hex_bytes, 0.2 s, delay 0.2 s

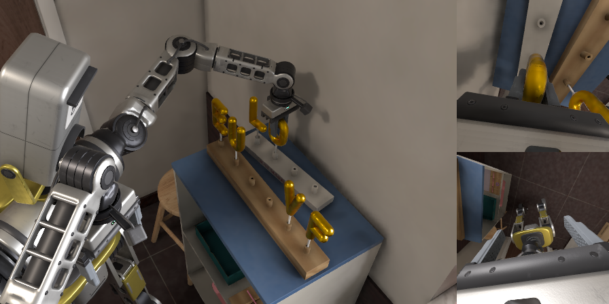R -196 693 421, 0 100 0, -47 0 -88, 110. L 152 988 1024, 0 100 0, -79 0 -61, 26. Base. Camera 1144, 0 73 69, 100 0 0

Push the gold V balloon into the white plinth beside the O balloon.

800800800800800800000800800800800800800861800800800
